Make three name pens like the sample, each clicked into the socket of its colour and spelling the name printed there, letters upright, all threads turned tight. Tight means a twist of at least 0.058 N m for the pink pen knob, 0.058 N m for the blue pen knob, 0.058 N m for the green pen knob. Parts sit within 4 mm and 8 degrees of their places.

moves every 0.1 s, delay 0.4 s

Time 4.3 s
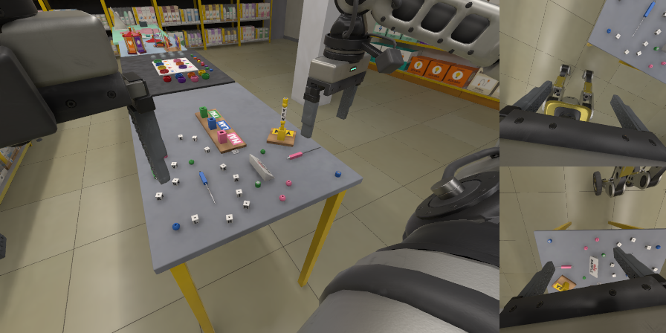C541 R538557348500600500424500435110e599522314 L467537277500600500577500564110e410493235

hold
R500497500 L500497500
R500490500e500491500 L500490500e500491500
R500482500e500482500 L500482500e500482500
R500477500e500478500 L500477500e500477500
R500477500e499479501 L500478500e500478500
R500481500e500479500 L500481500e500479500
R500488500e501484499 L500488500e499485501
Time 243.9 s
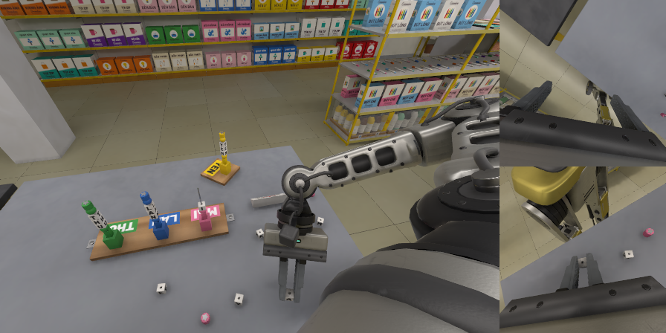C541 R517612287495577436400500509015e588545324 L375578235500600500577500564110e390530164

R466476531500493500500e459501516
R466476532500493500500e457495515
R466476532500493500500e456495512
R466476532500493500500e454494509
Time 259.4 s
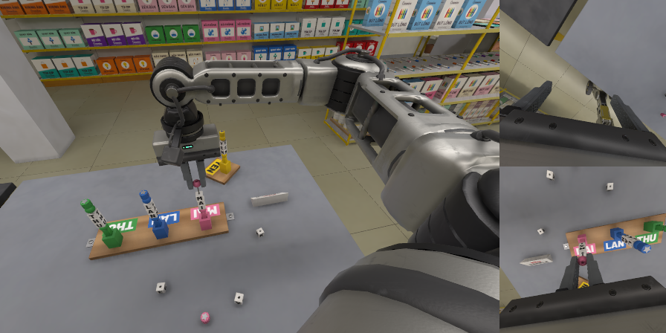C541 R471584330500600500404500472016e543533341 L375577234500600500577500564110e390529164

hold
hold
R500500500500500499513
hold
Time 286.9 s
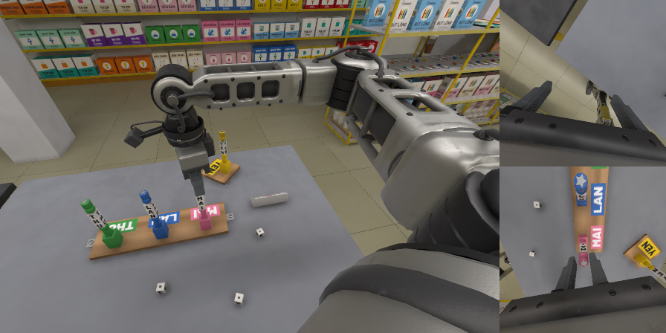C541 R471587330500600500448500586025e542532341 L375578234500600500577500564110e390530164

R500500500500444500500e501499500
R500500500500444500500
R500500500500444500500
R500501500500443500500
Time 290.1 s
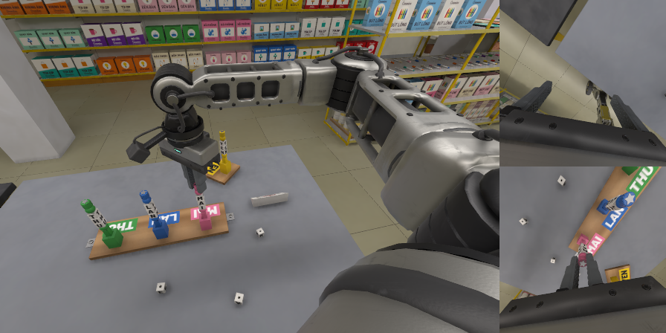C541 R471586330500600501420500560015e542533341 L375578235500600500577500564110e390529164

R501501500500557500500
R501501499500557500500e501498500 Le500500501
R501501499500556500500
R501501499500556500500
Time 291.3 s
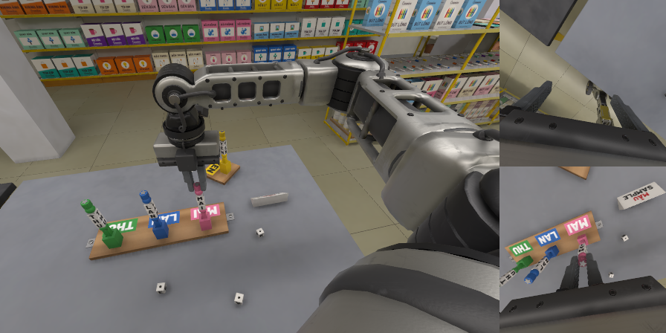C541 R471587330499600500600501500015e543533341 L375578234500600500577500564110e390529164

R500501499500534500500
hold
hold
R500501499499500500500
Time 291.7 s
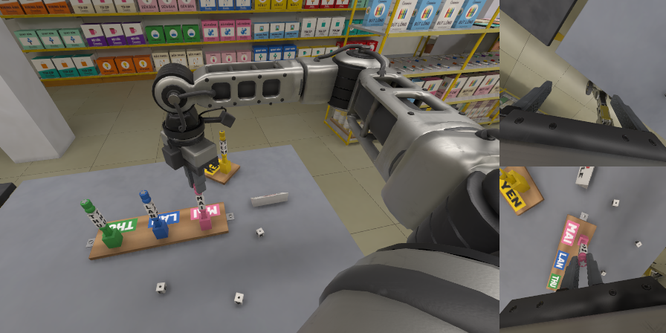C541 R471586330500600500575500434015e543532341 L375577234500600500577500564110e390529164

hold
R500501499499499500510
hold
hold
R500499501500500500500
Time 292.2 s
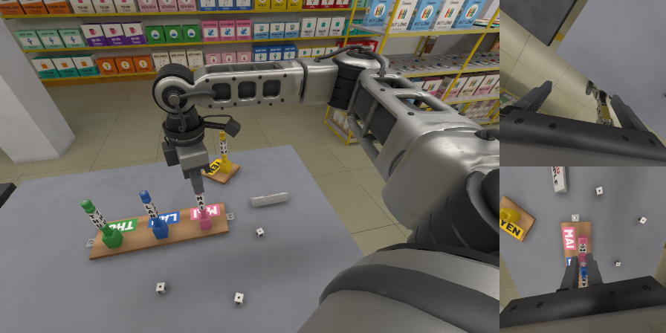C541 R471586330499600500542501409015e543532341 L375577234500600500577500564110e390529164

R500499501500497500500
R500499500500478500500
R500500500500458500500
R500500500500449500500e501499500
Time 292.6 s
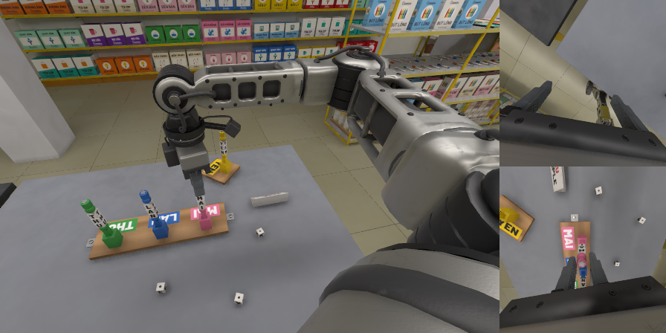C541 R471587330499600500543500410025e543532341 L375577234500600500577500564110e390529164

R500500500500447500500
R500500500500447500500
R500500500500447500500
R500500500500447500500e500498500
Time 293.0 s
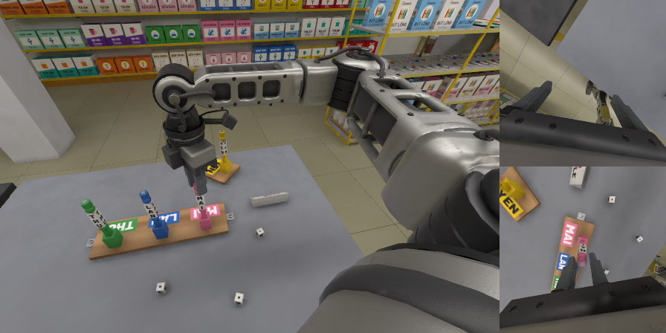C541 R471587330500600499575500434025e543532341 L375577234500600500577500564110e390529164

R500500500500447501500
R500500500500446501500
R500501500500446500500
R500500500500447500500
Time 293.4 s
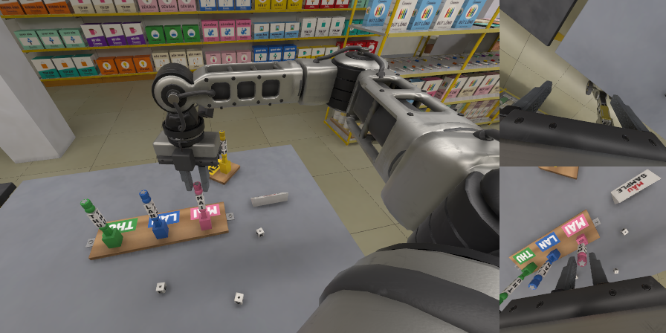C541 R471586330500600499600500506025e543532341 L375577234500600500577500564110e390529164

R500500500500447500500
R500500500500447500500
R500500500500447500500e501498500
R500500500500447500500
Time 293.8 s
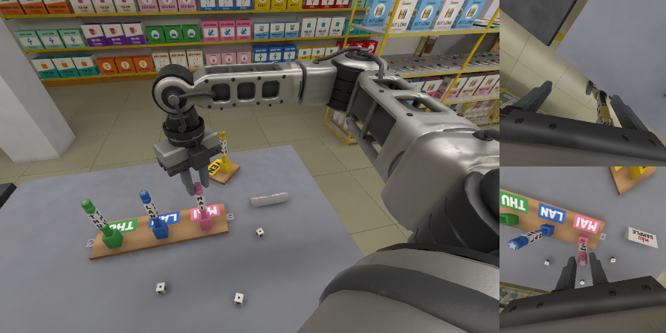C541 R471587330500600499573500568025e543533341 L375578234500600500577500564110e390529164

R500500500500447500500
R500500500500447500500
R500500500500447501500
R500500500500446500500
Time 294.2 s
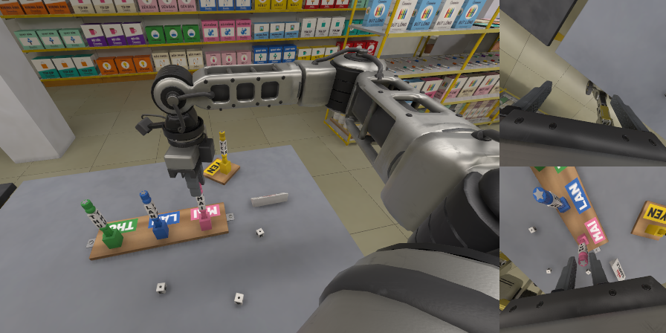C541 R471587330501600500504500600025e542533341 L375578234500600500577500564110e390529164

R500500500500446500500e500497500 Le500500501
R500500500500447500500
R500500500500447500500
R500500500500447500500
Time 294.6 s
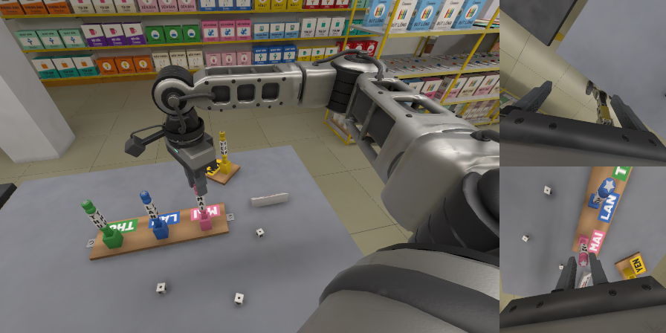C541 R471587330500600500425500566025e543533341 L375578234500600500577500564110e390529164

R500500500500450500500
R500500500500469500500
R500500500500489500500
R500500500500498500500
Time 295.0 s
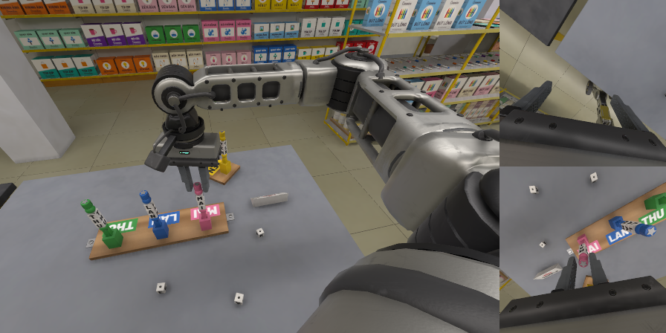C541 R471587330500600501400500493025e543533341 L375578234500600500577500564110e390529164

hold
hold
R500500500500501500475
hold
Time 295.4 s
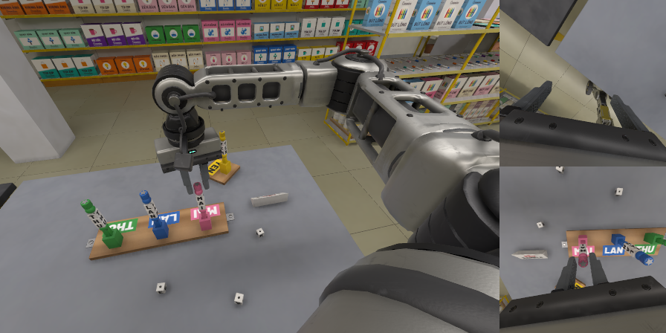C541 R471587330500600501410500457025e543533341 L375578234500600500577500564110e390529164

R500500500500500500500
hold
hold
hold
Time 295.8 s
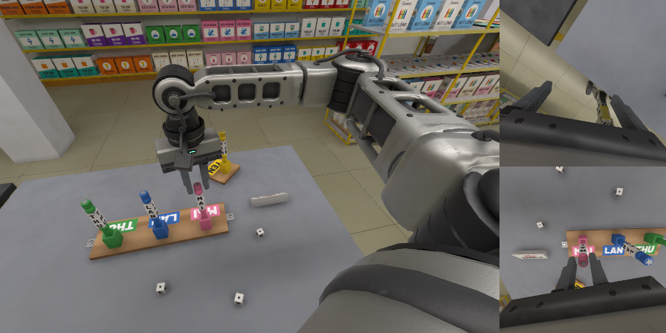C541 R471587330500600501410500457025e543533341 L375578234500600500577500564110e390529164

hold
hold
R500500500500503500500
R500500500500521500500
R500500500500541500500
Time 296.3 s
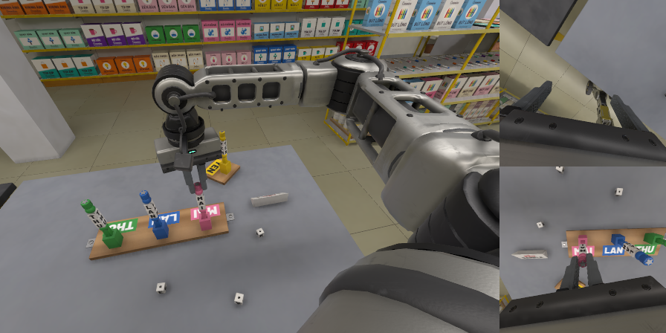C541 R471587330500600501410500457015e543533341 L375578234500600500577500564110e390529164

R500500500500551500500e499498499
R500500500500553500500
R501500500500553500500
R501500500500552500500
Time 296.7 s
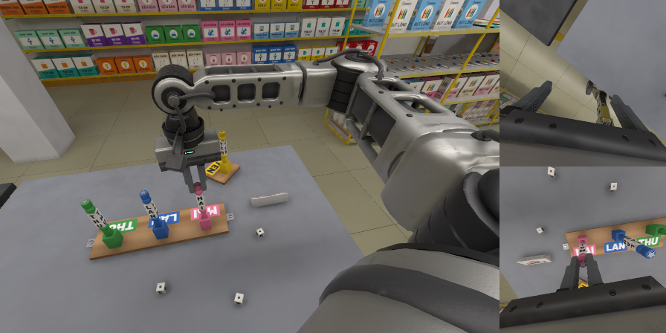C541 R471587330500600501403500477015e543533341 L375578234500600500577500564110e390529164

R501500500500552500500
R501500500500553500500e501498500
R501500500500553500500
R501500500500553500500
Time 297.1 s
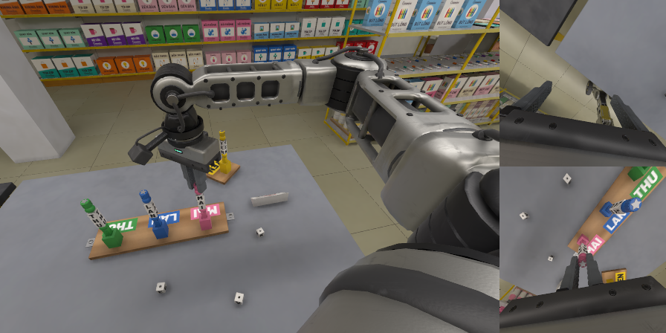C541 R471586330500600500414500552015e542533341 L375577234500600500577500564110e390529164

R501500500500552500500
R501500500500552500500e500498500 Le500500501
R501500499500553500500
R501500499500553500500
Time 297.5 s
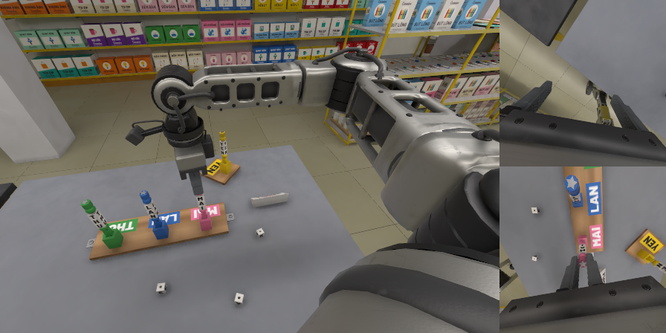C541 R471587330500600500466500594015e542533341 L375578234500600500577500564110e390529164

R501500499500553500500
R501500499499553500500
R501500499499553500500e501498500
R501500499499549499500 Le500502499
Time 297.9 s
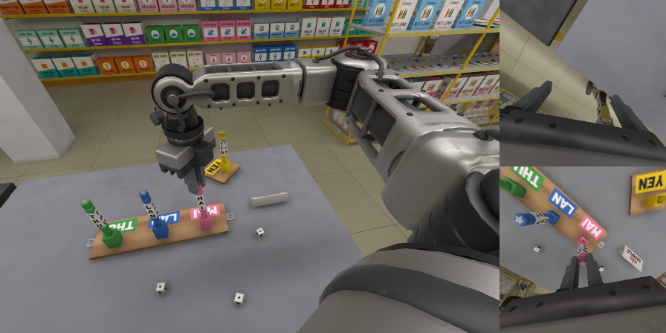C541 R471587330500600500541500591015e543532341 L375577234500600500577500564110e390529164

R501500498500531499500
R501500499500513500500
R500500499500503500500
hold
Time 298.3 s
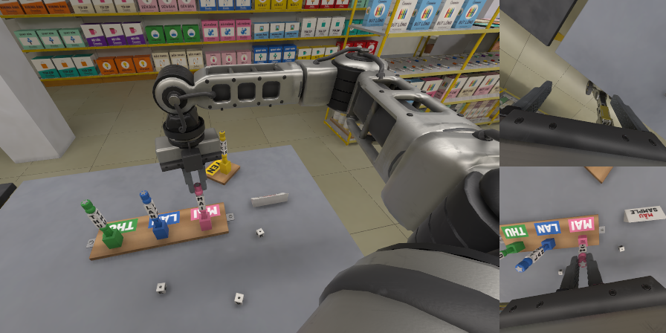C541 R471587330500600500593500536015e543533341 L375578234500600500577500564110e390529164

R500500499500500500515
hold
hold
hold
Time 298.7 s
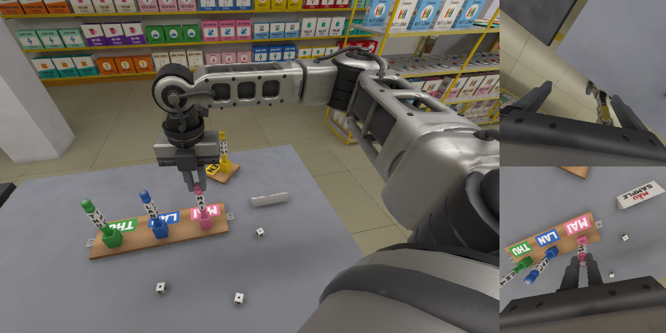C541 R471587330500600500600500509015e543532341 L375577234500600500577500564110e390529164

R501498500
R503488498
R506476495
R512468488
R519466482e515483498
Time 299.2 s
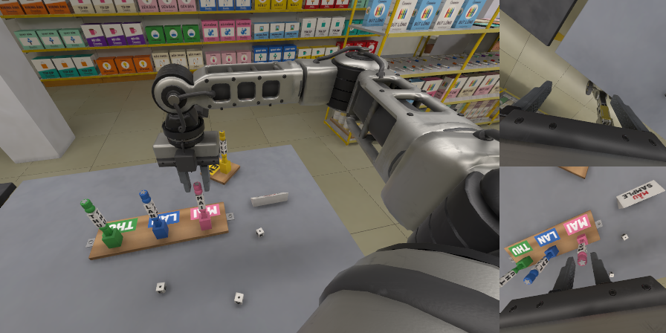C541 R471587330500600500600500509030e543532341 L375577234500600500577500564110e390529164

R526472476e520485497
R530482473
R525492476
R518497483
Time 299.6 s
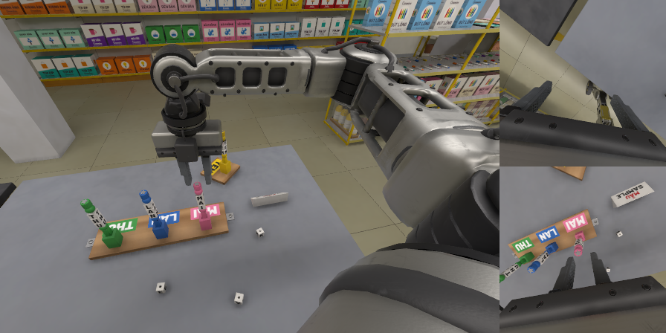C541 R474578327500600500600500509030e545529341 L375577234500600500577500564110e390529164

R510500491
hold
hold
R499500500
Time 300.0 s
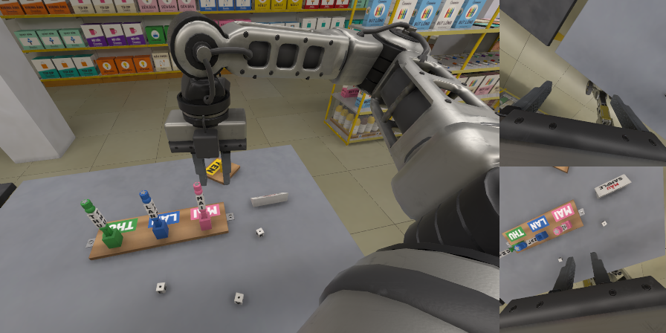C541 R484570319499600500600501509030e554525339 L375577235500600500577500564110e390529164

hold
hold
hold
hold
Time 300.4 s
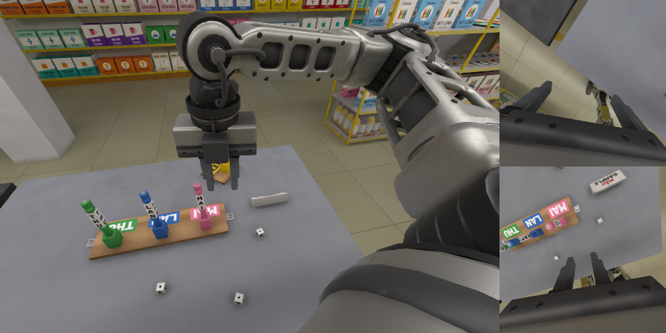C541 R488569315500600500600500509030e556525339 L375578234500600500577500564110e390529164

hold
hold
hold
hold
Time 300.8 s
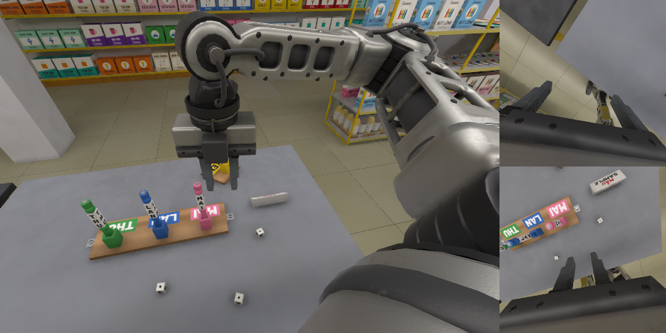C541 R488569315500600500600500509030e555525339 L375577234500600500577500564110e390529164

hold
hold
hold
hold
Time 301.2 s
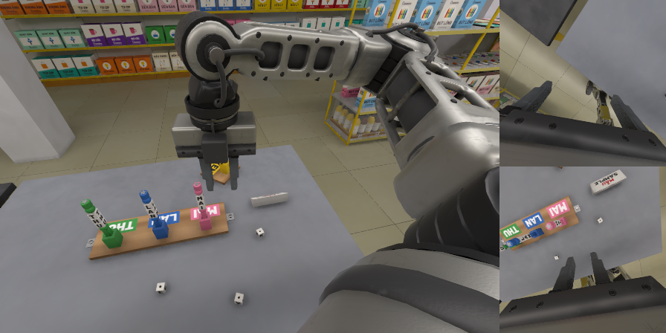C541 R488569315500600500600500509030e555525339 L375577234500600500577500564110e390529164

done
